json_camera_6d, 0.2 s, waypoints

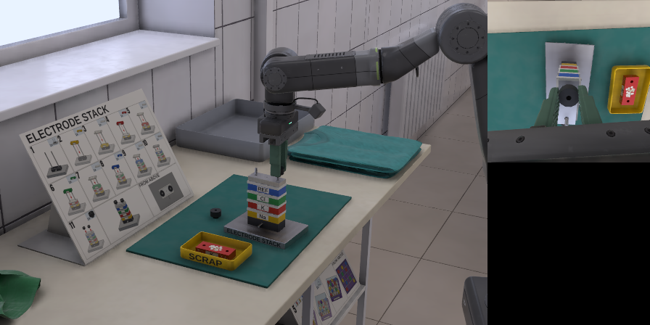R 75 13 1582, -1 93 35, -41 32 -85, 24. Camera 739, 0 -94 -35
{"arm": {"position": [0.075, 0.013, 1.582], "rotation": [0.912, 0.150, -0.381, -0.410, 0.322, -0.854], "gripper": 0.024}}

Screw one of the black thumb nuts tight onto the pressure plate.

{"arm": {"position": [0.076, 0.016, 1.584], "rotation": [0.912, 0.149, -0.382, -0.410, 0.322, -0.853], "gripper": 0.018}}
